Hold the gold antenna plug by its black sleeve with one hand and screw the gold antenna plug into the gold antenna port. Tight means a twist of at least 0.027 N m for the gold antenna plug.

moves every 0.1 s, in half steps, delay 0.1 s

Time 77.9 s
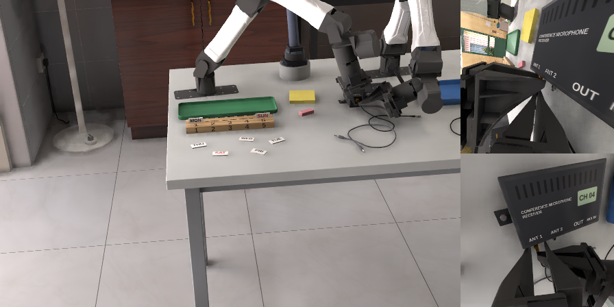C528 R585701703531595498595469508027 L583701697410543506543590502003

R504504495498502493500
R505506496502502464500
R507506500503500431500
R504504501506500408500
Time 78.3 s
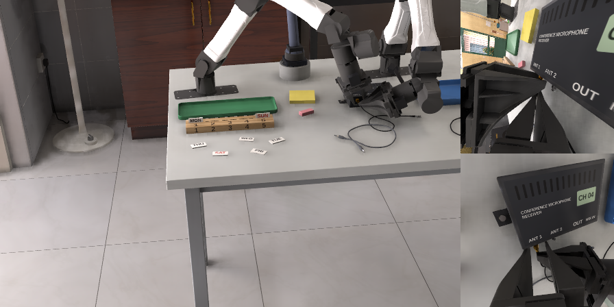C528 R586702702548588498587452507027 L583701697410543506543590502003

R500498500507500401496
R497494500507500401500
R493490502508498411500
R491488506505498439500
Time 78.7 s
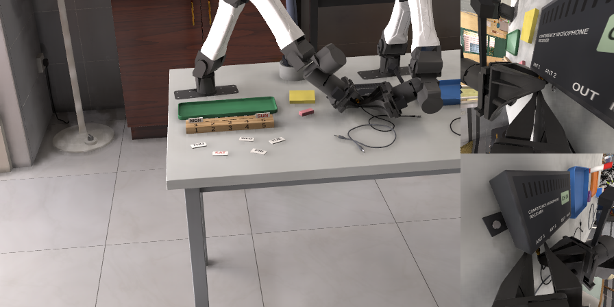C528 R587703702585552500552415504023 L583701697410543506543590502003

R492492507502496470484
hold
hold
hold
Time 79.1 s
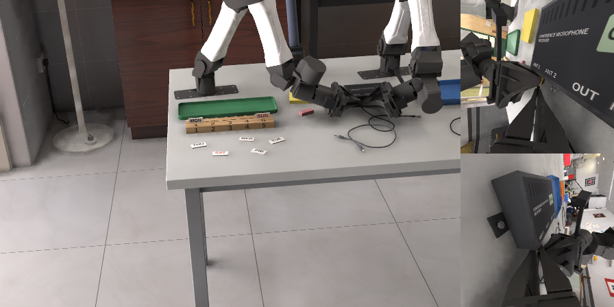C528 R586701702593536501536407504008 L583701697410543506543590502003

R498500503500498503497
R499502502500500524500
R497504498496500549500
R495506496495502568500
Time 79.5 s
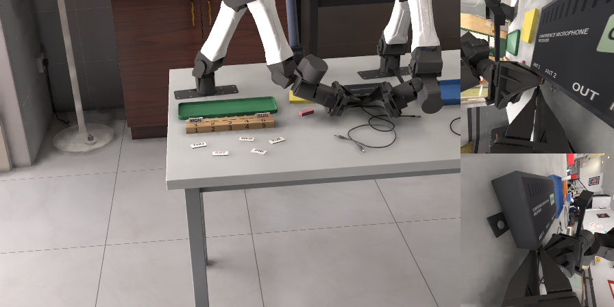C528 R586701702589546502546412505008 L583701697410543506543590502003

R495506496493502574500
R495504496492502576500
R496504495491504577500
R499504494491504577500
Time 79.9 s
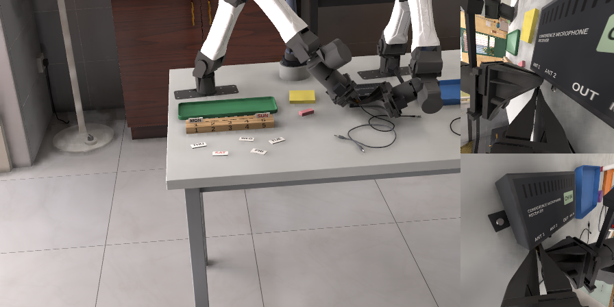C528 R585702703555583500583445508008 L583701697410543506543590502003

R499504494491504570500
R499504494492502549500
R502504494492502524520
hold
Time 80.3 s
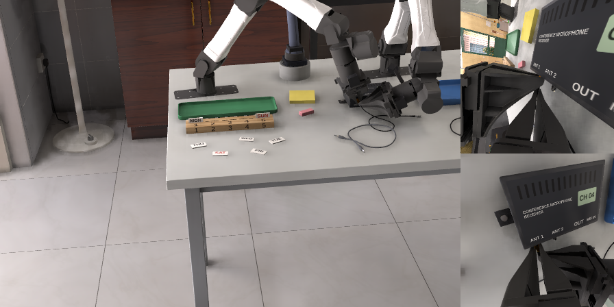C528 R585702703532595498595469509010 L583701697410543506543590502003

hold
hold
R508504496499502492500
R510504497503502462500
R510504500505500429500
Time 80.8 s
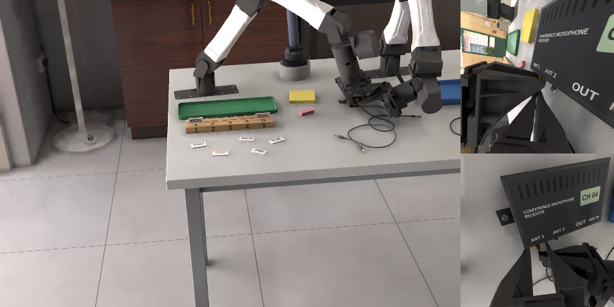C528 R585702702537593497593464508028 L583701697410543506543590502003

R507502500506500408500
R503496500507500399496
R500492500509500400500
R495488504508498411500
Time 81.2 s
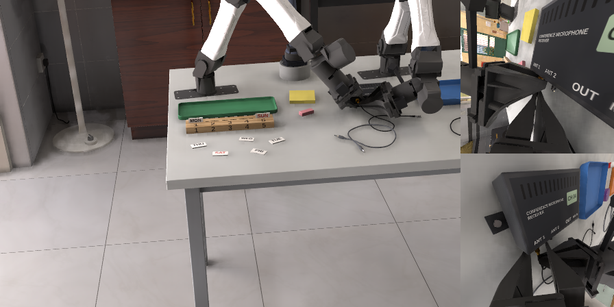C528 R587703702577564500564423506024 L583701697410543506543590502003

R491486506505498439500
R492490507502498470484
hold
R496500502501498496500
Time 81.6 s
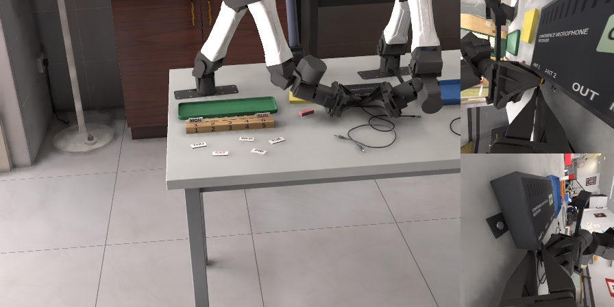C528 R586701702593536501536407504008 L583701697410543506543590502003

R498500503501496496497
hold
hold
R499500504501498506500
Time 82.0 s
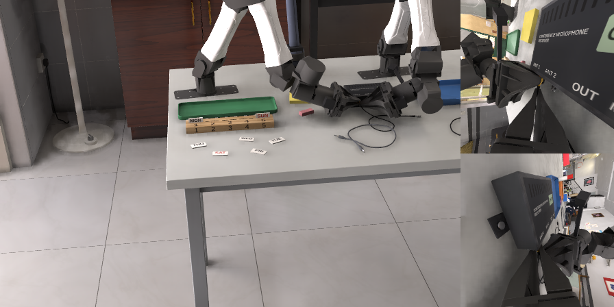C528 R586701702594535501535406504008 L583701697410543506543590502003

R499502502500498527500
R497504498498500550500
R498506496495502568500
R497506498493502574500
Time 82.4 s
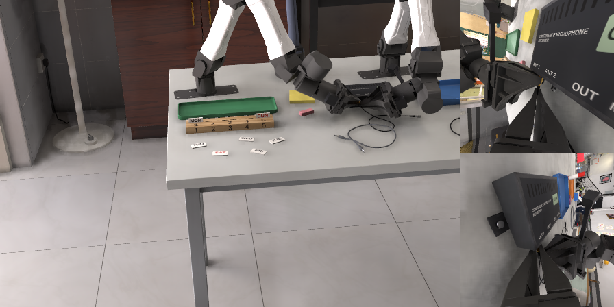C528 R586702702583555502555417505008 L583701697410543506543590502003

R498506496492502579500
R498504496489504579500
R499504494489504576500
R499504494489504569500
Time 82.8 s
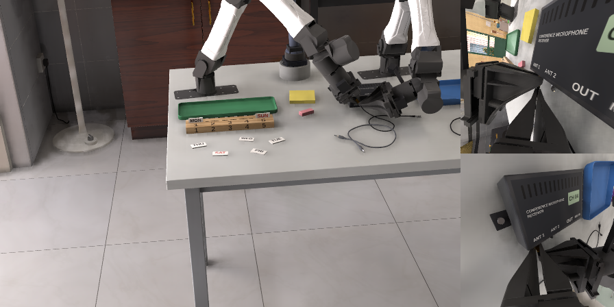C528 R585702703545589500589455508008 L583701697410543506543590502003

R500504493493502547500
R502504494493502522500
hold
hold
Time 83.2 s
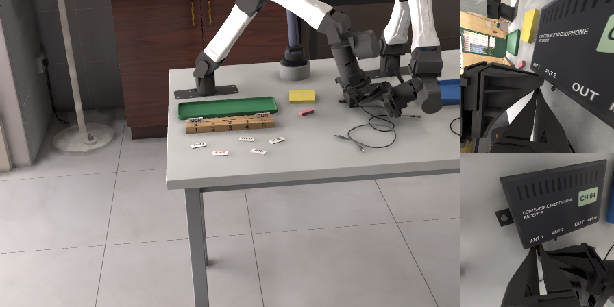C528 R585702703532595498594468509008 L583701697410543506543590502003

R505504494498502503520
hold
R504504495
hold
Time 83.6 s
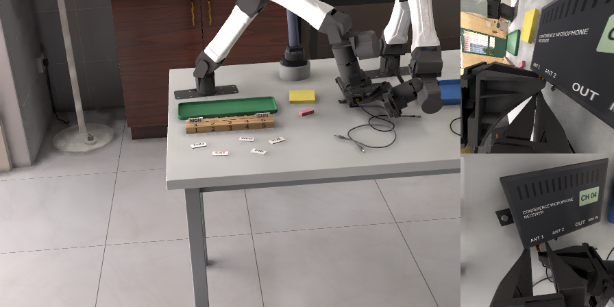C528 R585702703531595498595469508028 L583701697410543506543590502003

R506504495496502492500
R509504494500502463500
R510504497502502430500
R508502499506500408500
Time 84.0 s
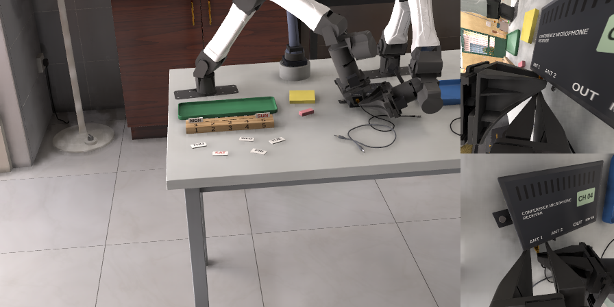C528 R586703702554584499584446507028 L583701697410543506543590502003

R503496500507500399496
R500492500507498399500
R492492501506498410500
R491490506504498441500
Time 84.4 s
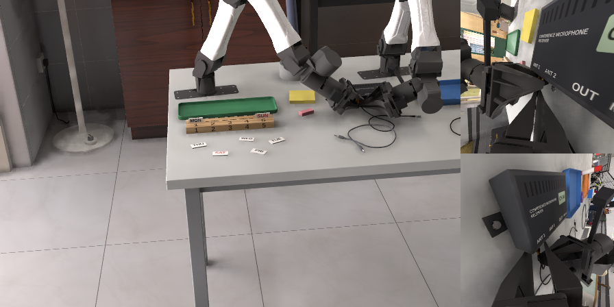C528 R587702702591542501541409505024 L583701697410543506543590502003

R492492507502498470483
hold
hold
hold
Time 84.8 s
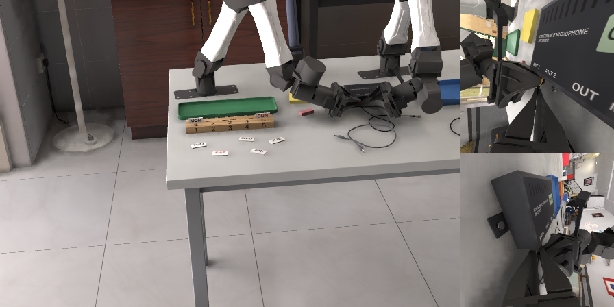C528 R587701702594535501535406504008 L583701697410543506543590502003

R498500503501498506497
R499502502500498527500
R497504498498500550500
R495506496495502568500
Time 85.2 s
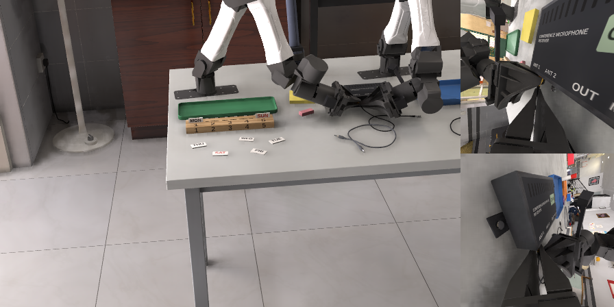C528 R587701702589546502546411505008 L583701697410543506543590502003

R495504496493502574500
R495504496493502577500
R498502496491504577500
R498502496491504577500
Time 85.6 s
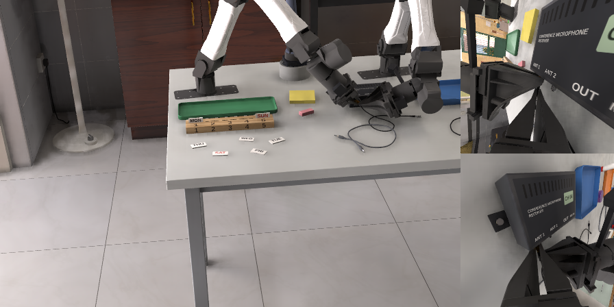C528 R586702703555584500583445508008 L583701697410543506543590502003

R499502494491504570500
R501502496492502549500
R502502494493502522520
R504502495495502506500
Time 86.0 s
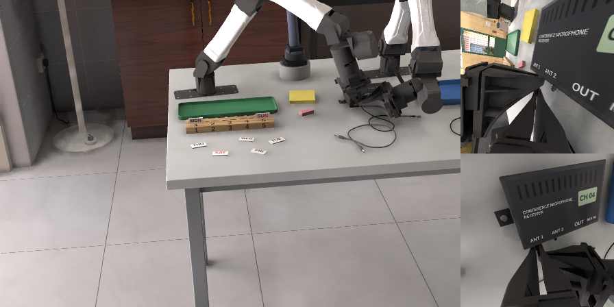C528 R584702702531595498595470509027 L583701697410543506543590502003

hold
hold
R512502494497502490500
R514502495501502461500
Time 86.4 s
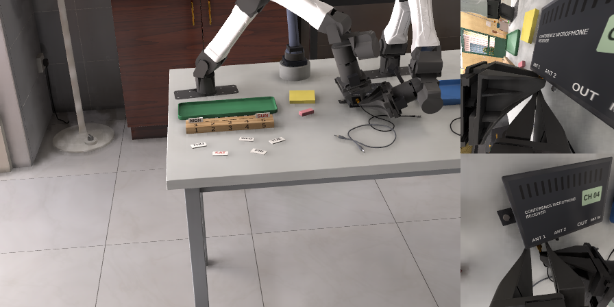C528 R584702702532595497594468508028 L583701697410543506543590502003

R514502498505500429500
R511500498507500406500
R506496499507500399496
R500492500507500399500
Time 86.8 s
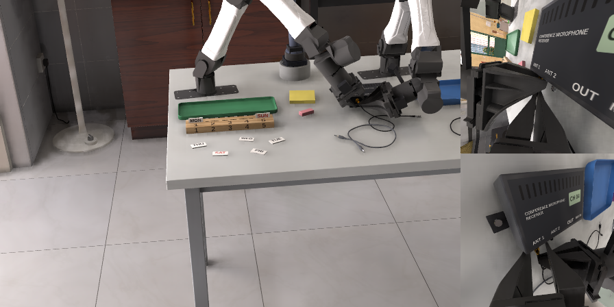C528 R587703702571570500570429506026 L583701697410543506543590502003

R494488501506498410500
R489488505505498439500
R492492507502498470483
hold
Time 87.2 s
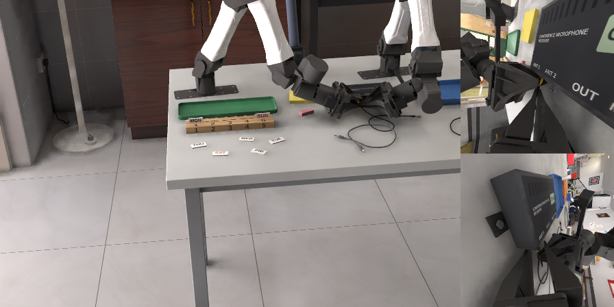C528 R587701702593536501536407504008 L583701697410543506543590502003

hold
hold
R498500503500498503500
R499502502500498524500
R498504499496500549500
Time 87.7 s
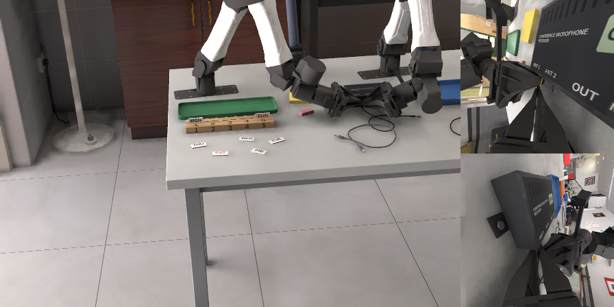C528 R587701702592538502538408504007 L583701697410543506543590502003

R497506498495500568500
R497506498492502576500
R497506498491502577500
R497504498488504578500
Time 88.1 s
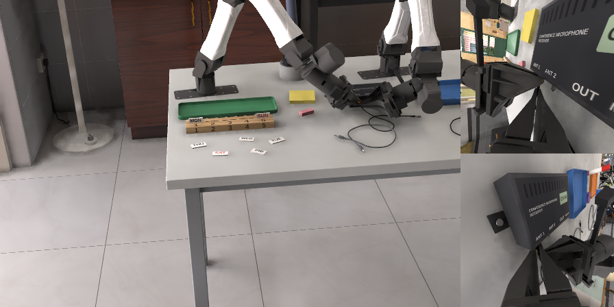C528 R586702702569573501573432506007 L583701697410543506543590502003

R498504496489502576500
R498504496491502570500
R501502496493502547500
hold
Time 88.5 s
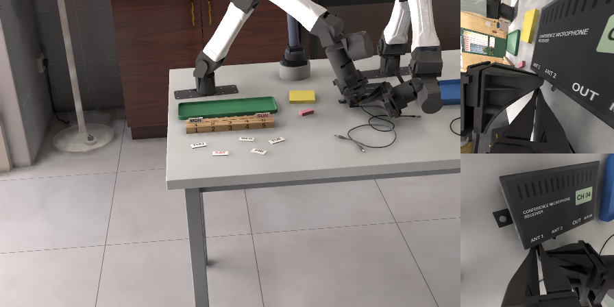C528 R585702702532595497594468508007 L583701697410543506543590502003

R504504495
hold
R506504499497500500520
hold
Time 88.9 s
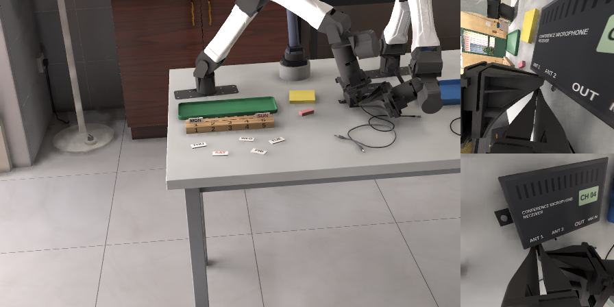C528 R585702703531595497595469508007 L583701697410543506543590502003

hold
hold
hold
hold
hold
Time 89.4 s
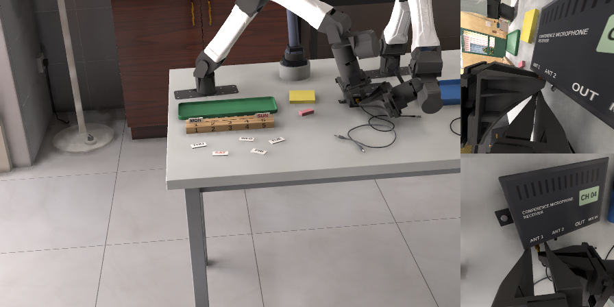C528 R585702703531595497595469508027 L583701697410543506543590502003

hold
R506504495498500493500
R508504496502500464500
R510504500503500431500
R507502500507500409500
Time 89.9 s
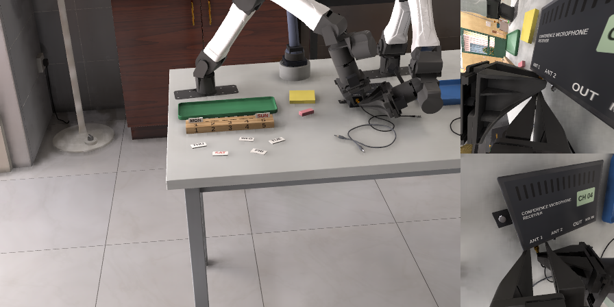C528 R586702702548588498588452507027 L583701697410543506543590502003

R503498500509500400496
R500492500507498399500
R493488502506498410500
R492486504503498438500
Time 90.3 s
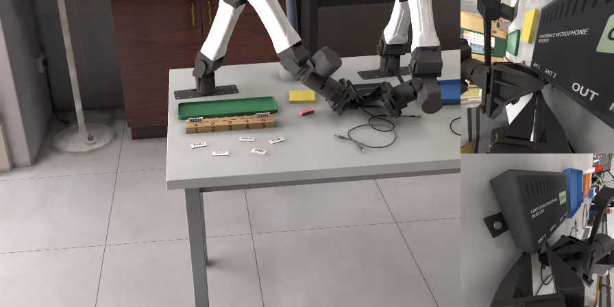C528 R587702702591542501542409504027 L583701697410543506543590502003

hold
R495498504
R495504504501498498484
hold
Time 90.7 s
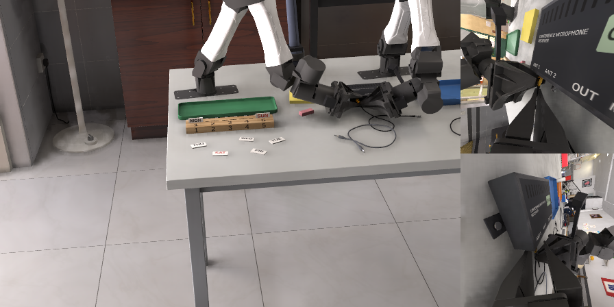C528 R586701702594534502534406505007 L583701697410543506543590502003

hold
hold
R499500502501500506497
R500502500500500527506
R500504497497502552500
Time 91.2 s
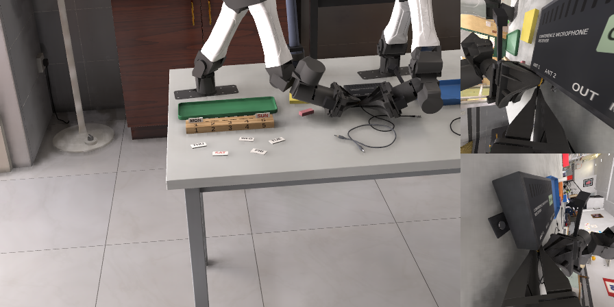C528 R586701702593536502536407505007 L583701697410543506543590502003

R498506496495502568500
R498506496492502576500
R498506496491504577500
R498504496488504578500
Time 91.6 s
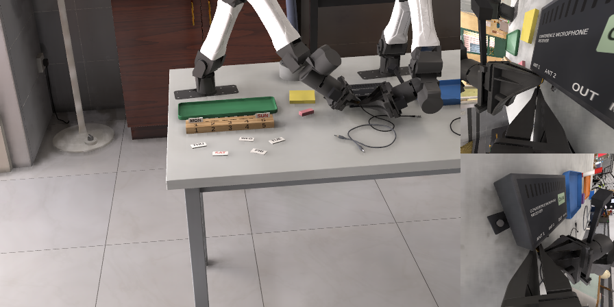C528 R586702703569573502573432507007 L583701697410543506543590502003

R499504494489504576500
R500504493489502569500
R502504494493502547500
R504504495495502524520
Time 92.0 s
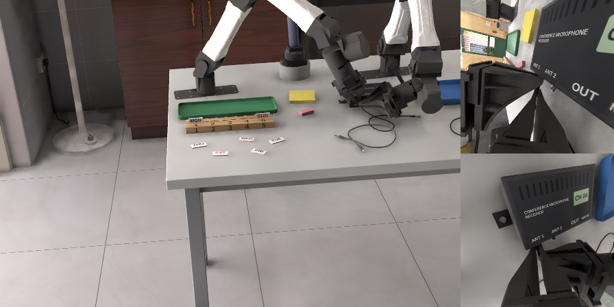C528 R585702703536593498593464508007 L583701697410543506543590502003

hold
R506504495
hold
R510504497497500490500
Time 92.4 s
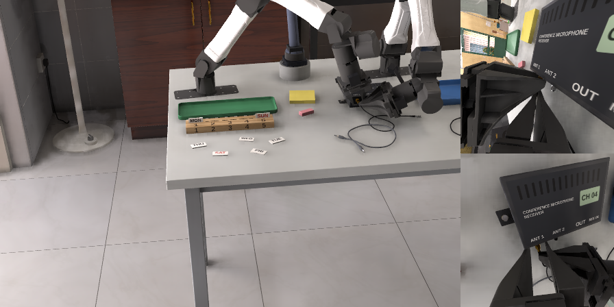C528 R584702702530595498595470508027 L583701697410543506543590502003

R511504495501500461500
R511504498503500428500
R507502498506500408500
R501498498507500399496
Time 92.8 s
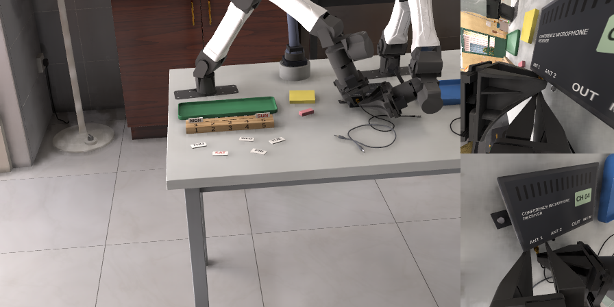C528 R586702702554584499584446507027 L583701697410543506543590502003

R498492499507500401500
R492490501506498410500
R490488503504498441500
R492492507502498470484
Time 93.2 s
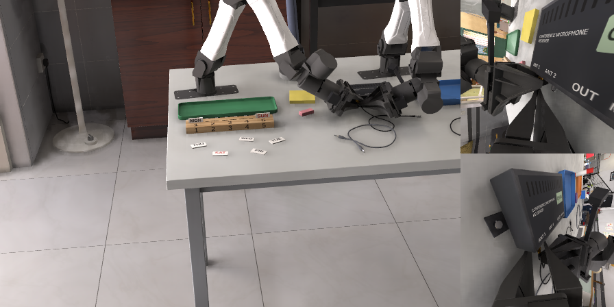C528 R586702702592538501538408504023 L583701697410543506543590502003

hold
hold
hold
R498502503501498506497
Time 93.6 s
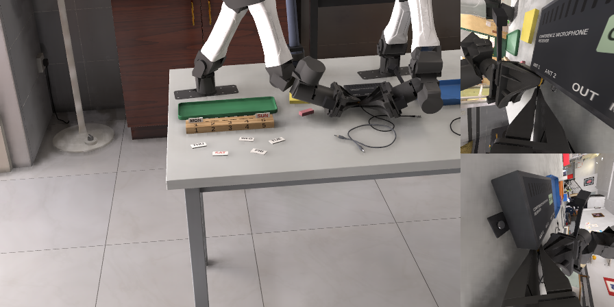C528 R586701702594535501535406504007 L583701697410543506543590502003

R499504502498498526500
R497506498498500550500
R497506498495502568500
R497506498493502577500
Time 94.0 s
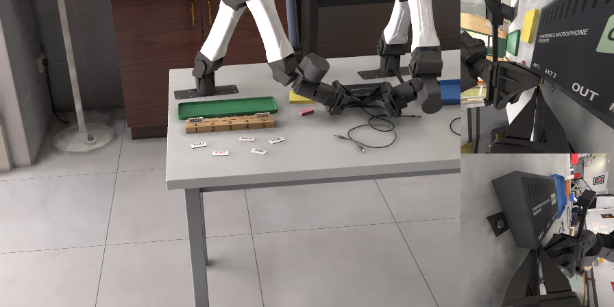C528 R586701702586550502550414505007 L583701697410543506543590502003

R497506498491502577500
R497506498489502576500
R498504496489502576500
R498504496490502572500
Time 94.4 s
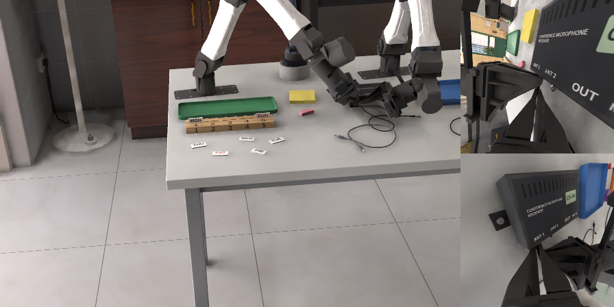C528 R585702703555583500583445508007 L583701697410543506543590503003

R499504494492502549500
hold
hold
hold
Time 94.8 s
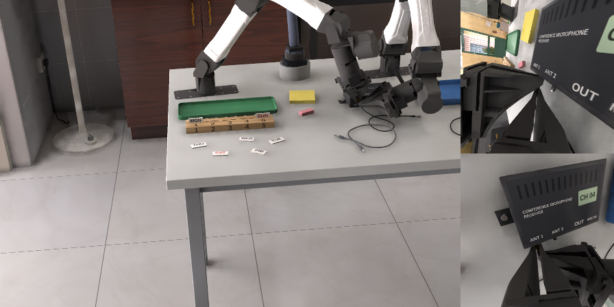C528 R585702702532595498595469509007 L583701697410543506543590503003

R504506495496502502521
R504506495
hold
hold
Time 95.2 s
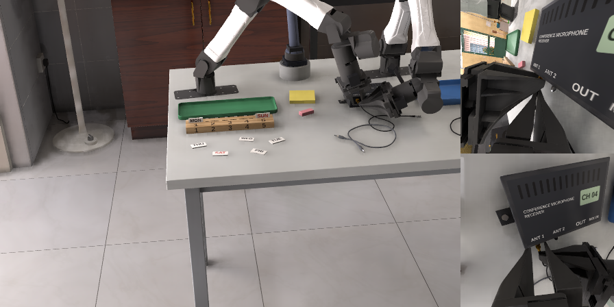C528 R584702703530595497595470508028 L583701697410543506543590503003

hold
R510504497499502477500
R511504498503502445500
R512504501505500415500
R506500499507498401496
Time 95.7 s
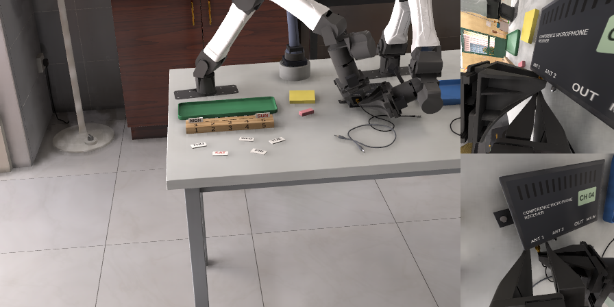C528 R586703702554584498584446507028 L583701697410543506543590503003

R500494500507498399500
R497490500506498403500
R490488503505500425500
R492490504505498456483
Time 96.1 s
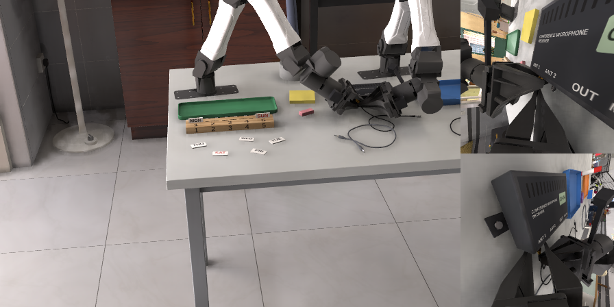C528 R587702702589546501546411505024 L583701697410543506543590503003

hold
R496500505501498496500
R496502505500500497497
hold
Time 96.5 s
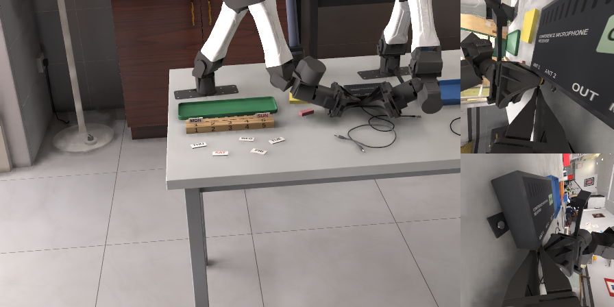C528 R587701702594535501535406504007 L583701697410543506543590503003

hold
R495500504502498501500
R498502503501498516500
R498504503498498540500
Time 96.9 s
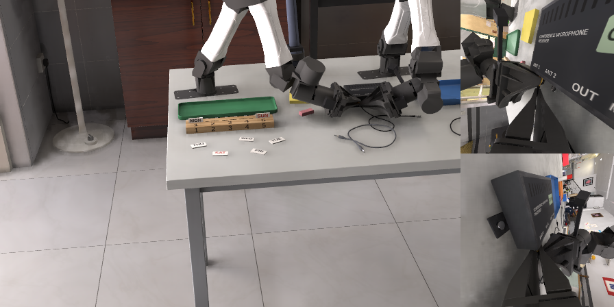C528 R587701702592538502538408505007 L583701697410543506543590503003

R497506498497500562500
R495506496494502572500
R495506496493502577500
R498506496491504577500
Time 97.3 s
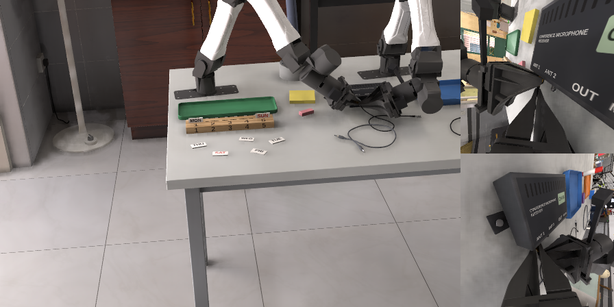C528 R586702702569573502572431507007 L583701697410543506543590503003

R498504496491504577500
R499504494489502576500
R499504494491502560500
R501504496492502534521
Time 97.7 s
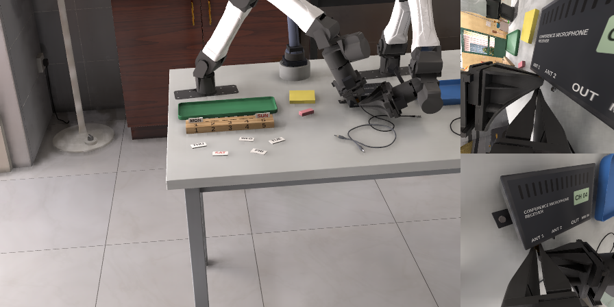C528 R585702703536593499593464508007 L583701697410543506543590503003

R504504495495502514500
hold
hold
hold
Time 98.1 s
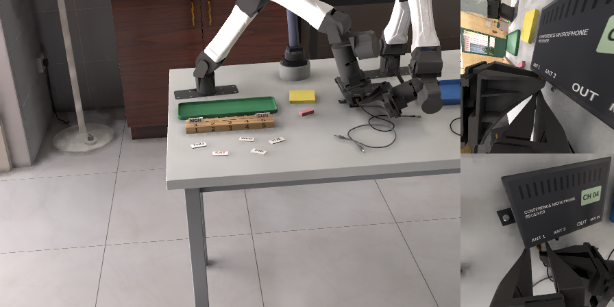C528 R584702703530595498595470508028 L583701697410543506543590503003

R512504494499500477500
R514504495501500444500
R516504499504500414500
R510500500506500400496
R503494500507500399500
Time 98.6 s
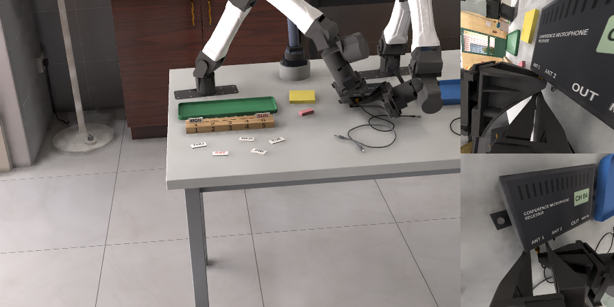C528 R587703702566575500575434506024 L583701697410543506543590503003

R496490499506500403500
R489488502505500425500
R491490506503498455483
hold
